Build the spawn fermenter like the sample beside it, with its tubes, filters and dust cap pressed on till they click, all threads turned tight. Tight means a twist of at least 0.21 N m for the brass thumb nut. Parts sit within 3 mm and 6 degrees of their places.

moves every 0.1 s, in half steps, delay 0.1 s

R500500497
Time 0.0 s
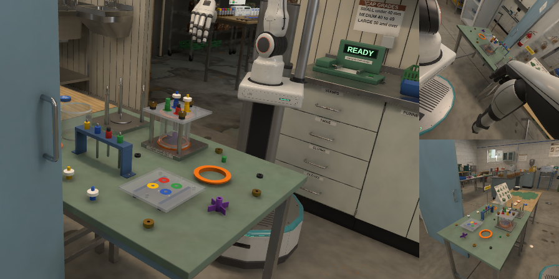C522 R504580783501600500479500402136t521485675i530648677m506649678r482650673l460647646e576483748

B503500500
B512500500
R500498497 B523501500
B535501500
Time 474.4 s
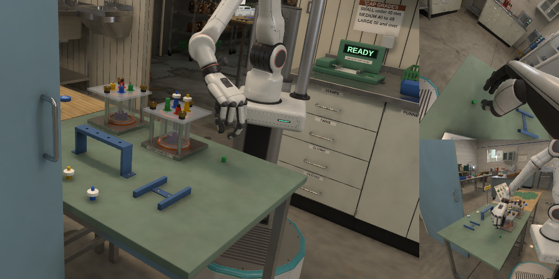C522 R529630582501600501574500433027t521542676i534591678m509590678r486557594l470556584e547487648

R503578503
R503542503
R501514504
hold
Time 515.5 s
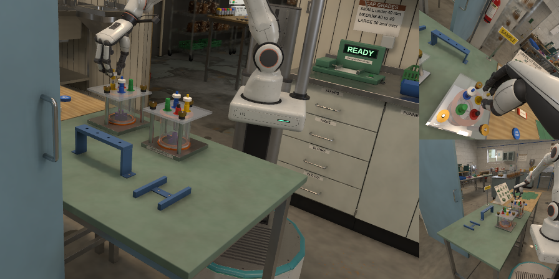C522 R418600647500600500433501426020t521544677i534586678m508586677r485561579l469559572e530491669

R501504499
R503506500
R503504500
R503504500
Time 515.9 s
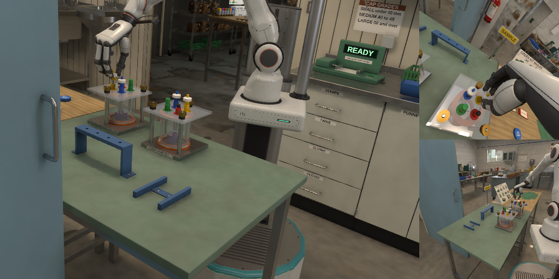C522 R418601647501600500433501426020t521544677i534586678m508586677r485561579l469559572e529491669

R501504499
R501504499
R503504500
R503506500
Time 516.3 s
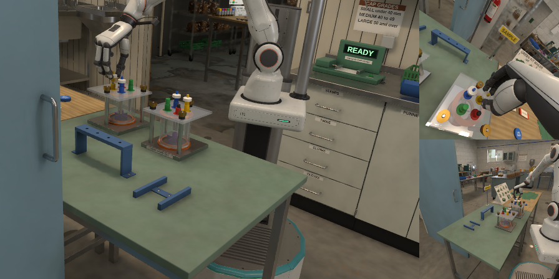C522 R418603647501600500433501426020t521544677i534586678m508586677r485561579l469559572e528491669

R503508500
R501508499
R501506499
hold
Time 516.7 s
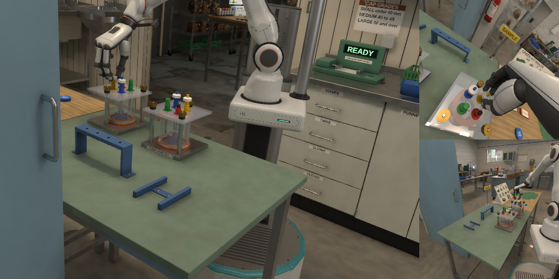C522 R418605647501600500433501426020t521544677i534586678m508586677r485561579l469559572e527492669

R504500499
hold
R501498499
hold
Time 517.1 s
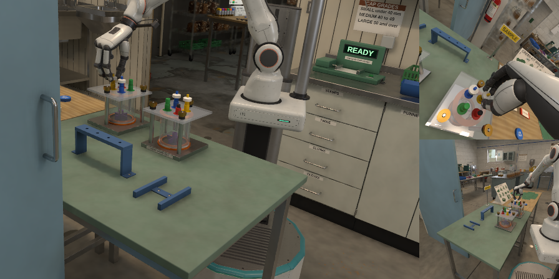C522 R418605647501600500433501426020t521544677i534586678m508586677r485561579l469559572e528492669

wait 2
Ri498488496m500496499
hold
Rt502513497i498490497
Rt501505499i499496499m500498500
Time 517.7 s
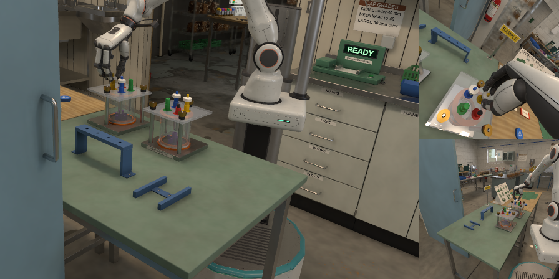C522 R418604647501600500433501426021t521544677i534586678m508586677r485561579l469559572e528492669

R504496499t500499500i500501500m500500499
Ri500501500m500501500
R503496500t500499500i500502500m500502500
Rt500498500i500502500m500503500
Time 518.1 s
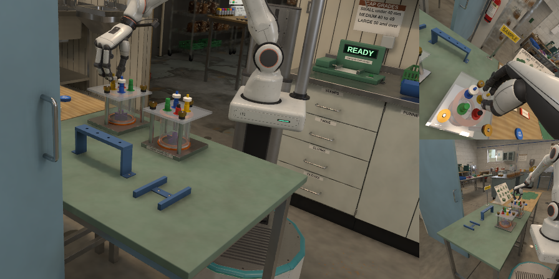C522 R418604647501600500433501426024t521542677i534588679m508587677r485561579l469559572e528492669

Rt500496500i500505500m500505500r500500501l500500501
Rt501496499i499506499m500506500r500499502l500499502
Rt501498500r500497509l501497507
R501496499r500498506l501498505
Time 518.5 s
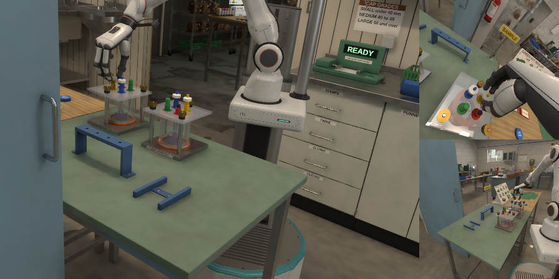C522 R418604647501600500433501426034t521538676i534593678m508593677r486560581l468559574e528492669

R501486499m501500500l501498507
R501472499r500498505l501499506
R503458500
R504450499r500498504
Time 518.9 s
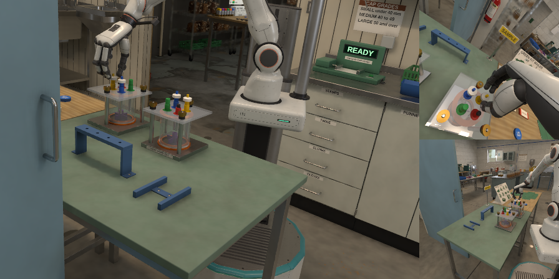C522 R418600647501600500433501426035t521538677i533595678m509594677r486557589l469555583e530491669

R503462500r500500503l501500501
Rr500501502
Rr500501502
hold
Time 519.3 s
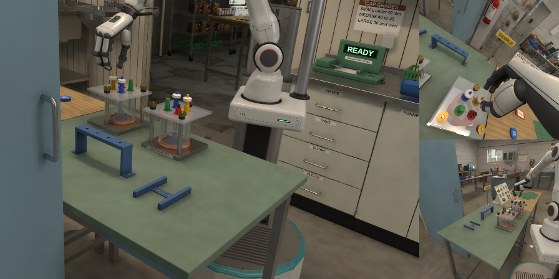C522 R418594647501600500433501426035t521538677i533595678m509594677r486556593l470555584e532490669

hold
Rt513507500i502512502m500505502
Rt549529491i503539500m500528507r500498514l500499504
Rt569555472i504575485m500574500r496527562l497505533
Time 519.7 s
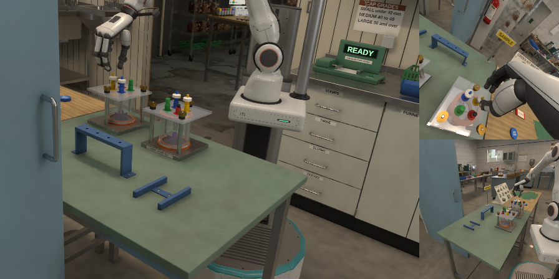C522 R418594647501600500433501426039t541547677i535611680m509603681r486556597l470555585e532490669

Rt556575449i502583468m498595482r490597572l486546562
Rt509580439i500558468m497587462r490642528l477608538
Rt485556454i500527480m497548468r494616481l475609499
Rt489523480i500512488m499514488r500540481l486556484
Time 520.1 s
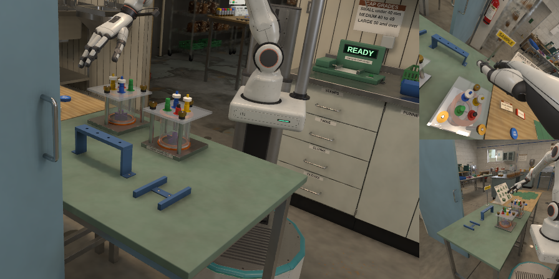C522 R418594647501600500433501426042t588640611i537695646m507712651r475691653l447653639e532490669

Rt495503498i497496505m499493506r500506494l498512491
Rt499483512i488457530m499452528r501475516l501494504
Rt487464519i487408540m499384513r504412517l505460517
Rt472446513i492391524m502369463r509370474l517406499
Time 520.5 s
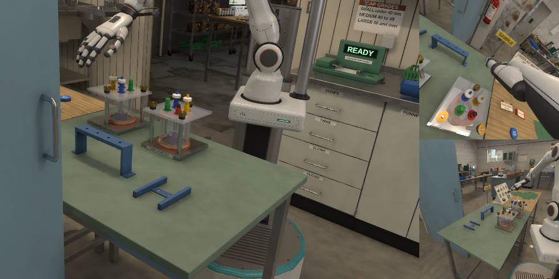C522 R418594647501600500433501426004t579628620i526653675m505653678r477659667l447652638e532490669

Rt455438496i499417503m504409428r509397436l521401457
Rt463454489r505457436l511440443
Rt478475491l508486459
R501498499t492494496i501493498m500499495r500498490l504500485
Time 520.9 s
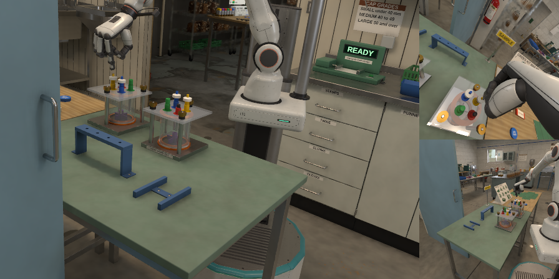C522 R418594647501600500433501426000t536567617i524572678m509562608r486557603l466555594e532490669

Rt497497498i500497499r500500493l502500494
R503500503490500504500t498498499l501500497
R504504510477498510500
R505506514470498514500
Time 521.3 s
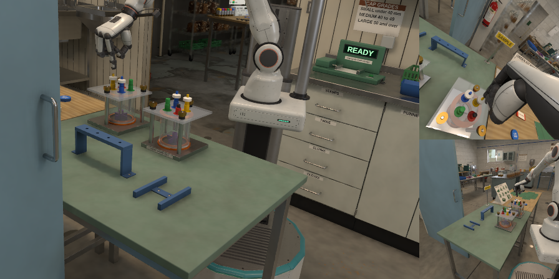C522 R418595647498600492434493425000t530563614i525566676m509562606r486557594l469555585e532490671

R505506512468498516500
R505512506472500514500
R503520503480500510500
R501524501488500505500
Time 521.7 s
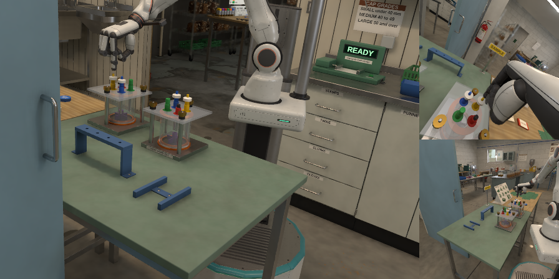C522 R418597648488595472436471429000t530563614i525566676m509562606r486557594l469555585e530491674

R501524501
R503522497
R504526499
R504534499i499503501
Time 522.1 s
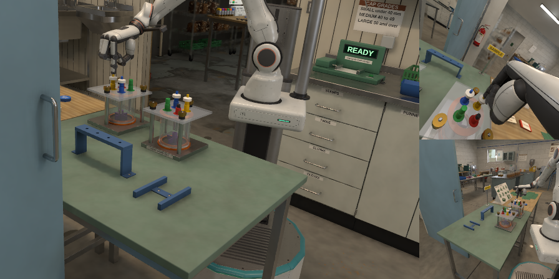C522 R418600648487594470436469430000t530562614i525565676m509562606r486557594l469555585e527492675

R504542499i499504501
R504544499
Ri499505501
hold
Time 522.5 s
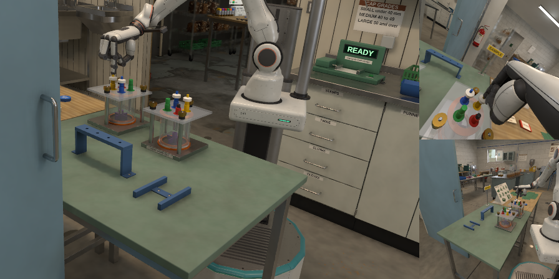C522 R418600648486594469436468430000t530562614i525566676m509562606r486557594l469555585e527492676

hold
R503528497i499506502
R503510497
R503490497i499507502
R503474497i499505502
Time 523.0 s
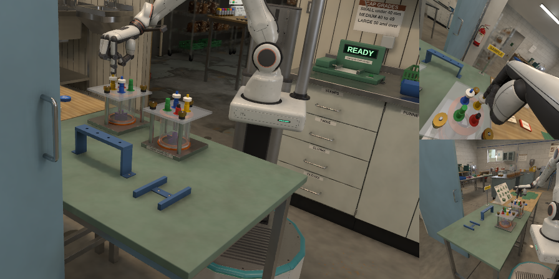C522 R418600648487595470436469430000t530562614i524568677m509562606r486557594l469555585e528492675

R502472496
Ri500499500
hold
Ri501497499
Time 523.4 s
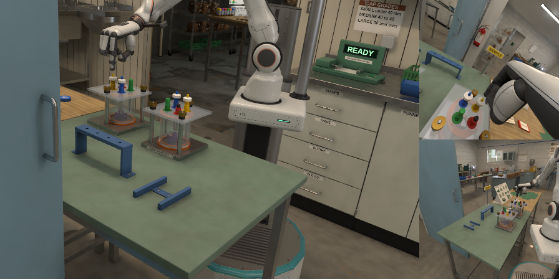C522 R418596648487595471436470429000t530563614i524570677m509562606r486557594l469555585e530491675

R504498499
R519498488i500499500
R538500473
R547504465
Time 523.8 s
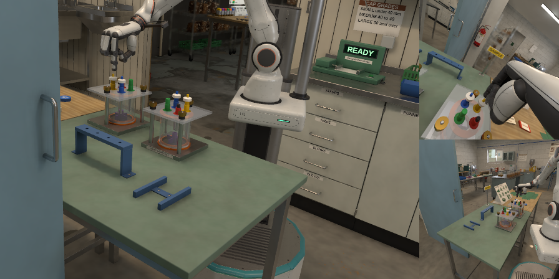C522 R421596646487595471436470429000t530563614i524569677m509562606r486557594l469555585e531491674

R542512469
R528518480
R513524491
R503524500
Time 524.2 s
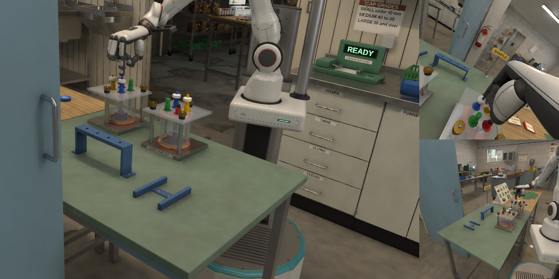C522 R428599641487595471436470429000t530563614i524568677m509562606r486557594l469555585e536488672

R501526501
R503534500
R503544500
R504544499
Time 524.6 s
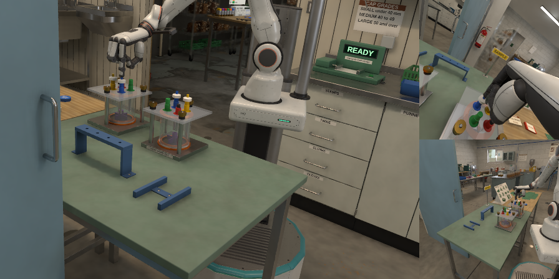C522 R428600641486594469436468430000t530563614i525567677m509562606r486557594l469555585e535489672

R504544499
R504544499
R504542499
R504528499
R504510499
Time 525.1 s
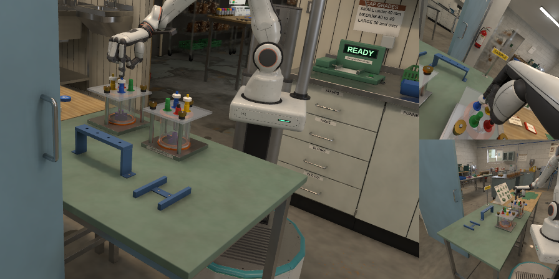C522 R428600641486594469436468430000t530563614i524568677m509562606r486557594l469555585e535489672

R504492499
R501474499
R501472499
hold
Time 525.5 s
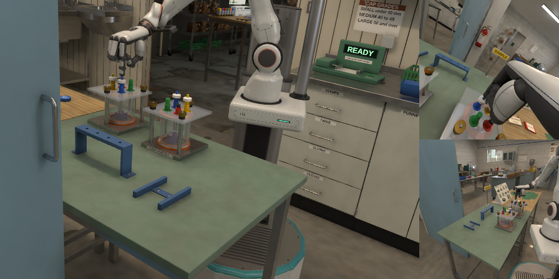C522 R428597641487595471436470429000t530563614i524568677m509562606r486557594l469555585e538488672

hold
hold
hold
R516498521
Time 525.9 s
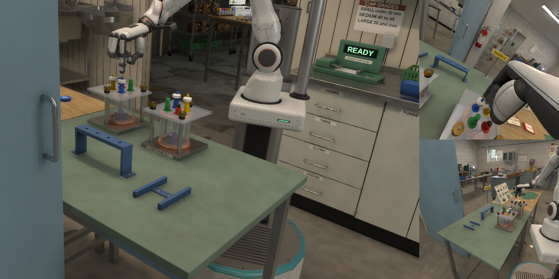C522 R428596641487595471436470429000t530563614i524568677m509562606r486557594l469555585e538488672

R531498540
R536500545499500501500
R532506541
R523526528
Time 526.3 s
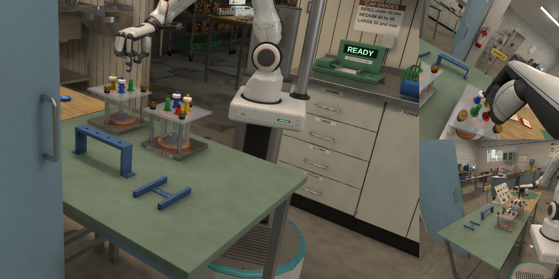C522 R435596650486594470436469430000t530563614i524568677m509562606r486557594l469555585e542486673

R511540512
R504540502
R501528499
R501524499
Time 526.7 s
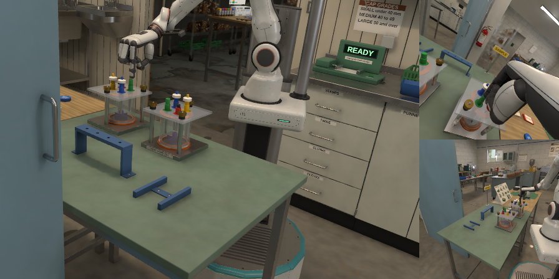C522 R436603651487594470436469430000t530563614i524568677m509562606r486557594l469555585e538488675

R503526500
R503536500
R504542499
R503544497
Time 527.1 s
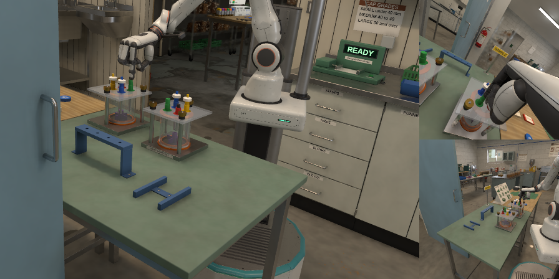C522 R436604652485594468437467430000t530563614i524569677m509562606r486557594l469555585e537488676

R503544497
hold
R503540497i500499500
R503524497i500498499
R503506497
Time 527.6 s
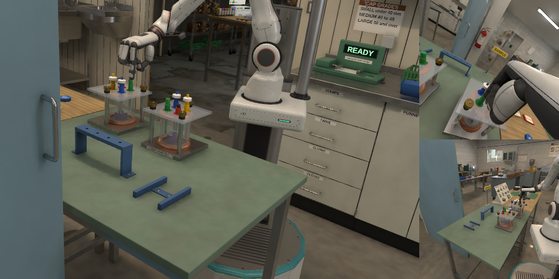C522 R436604652486594468437467430000t530563614i524569677m509562606r486557594l469555585e537488675

R502486496i500499500
R503470497i500501500
R501470499i500502501
hold
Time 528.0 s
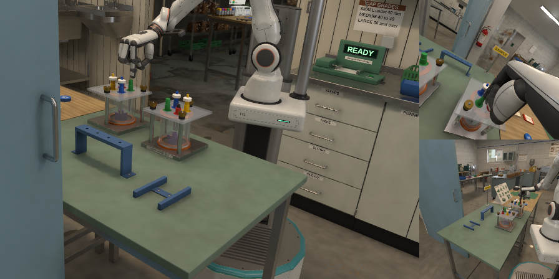C522 R436601651487595470436469429000t530562614i525565676m509562606r486557594l469555585e540487674

hold
Ri499502501
R501496499
R501480499
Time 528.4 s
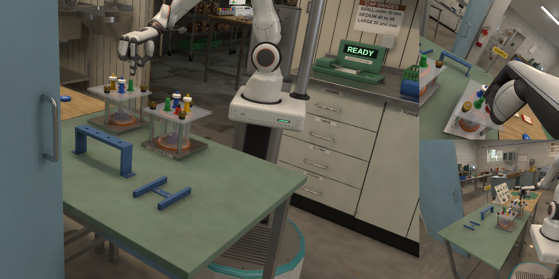C522 R436600651487595470436469429000t530563614i525567677m509562606r486557594l469555585e541487674

R503460500
R507442502
R515436502
R537436504
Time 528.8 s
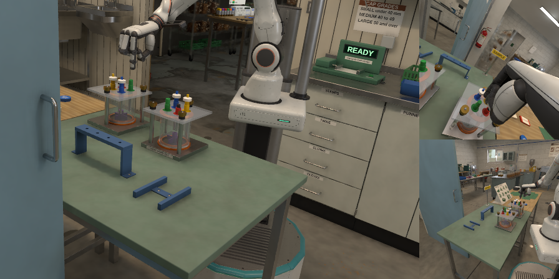C522 R437590652487595470436469429000t530563614i524568677m509562606r486557594l469555585e548485672

R556444511
R563458513
R556476511
R532490506
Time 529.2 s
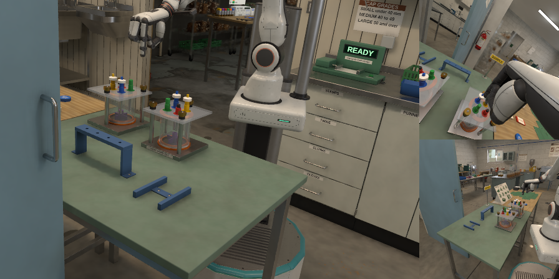C522 R448579654486595471436468430000t530563614i524568677m509562606r486557594l469555585e563483668

R511498500
hold
hold
hold
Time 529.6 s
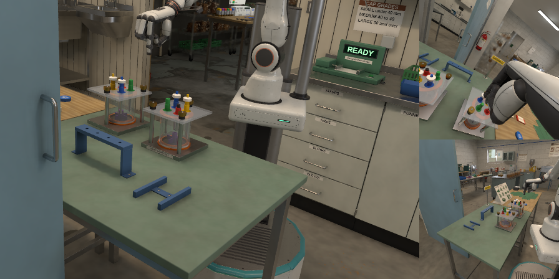C522 R451579655487595470436469429000t530563614i524568677m509562606r486557594l469555585e563483668

hold
Rt500500503i499504501
Rt499499522i498524506m499501516r500499507l500500502
Rt496477552i500549506m498516545r499503537l501496520
Rt492437557i503565500m497558565r497540571l498514555
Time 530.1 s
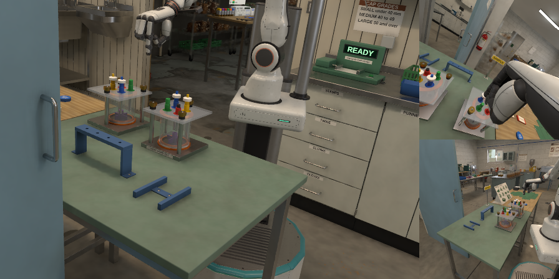C522 R451579655487595470436469429000t529563629i523584681m508561617r486556599l469554586e563483668

Rt493429536i505553495m498575552r497580568l492561565
Rt496449509m499559523r498579537l491592536
Rt499478497i504514496m500530502r500552506l495568506
Rt500492498m500516499r500523497l499534491
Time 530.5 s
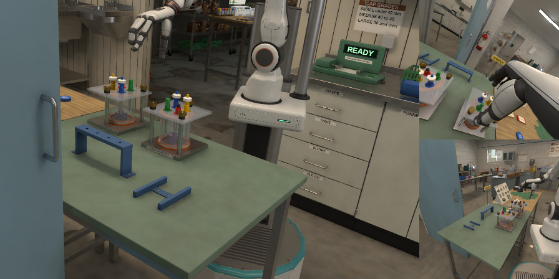C522 R451579655487595470436469429125t522492677i527643679m505633679r482627675l462612656e563483668

Rr500510498l500511495
hold
hold
hold
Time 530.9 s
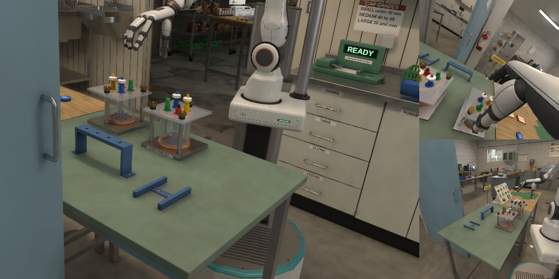C522 R451579655487595470436469429136t522484675i530643679m505649678r482650673l460647646e563483668

hold
hold
hold
hold
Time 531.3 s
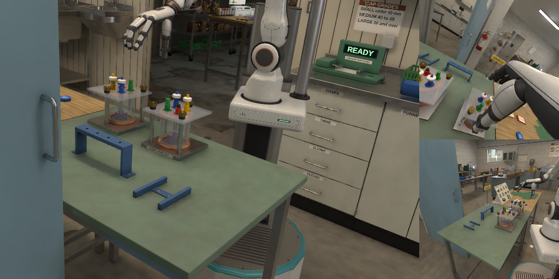C522 R451579655487595470436469429136t522484675i530643679m505649678r482650673l460647646e563483668

hold
hold
hold
hold
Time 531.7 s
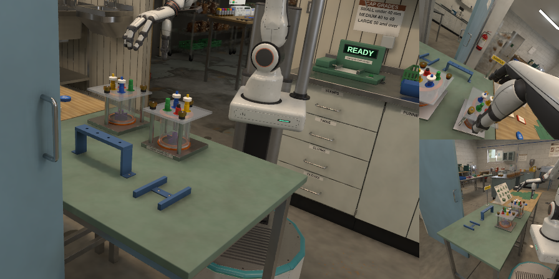C522 R451579655487595470436469429136t522484675i530643679m505649678r482650673l460647646e563483668

done
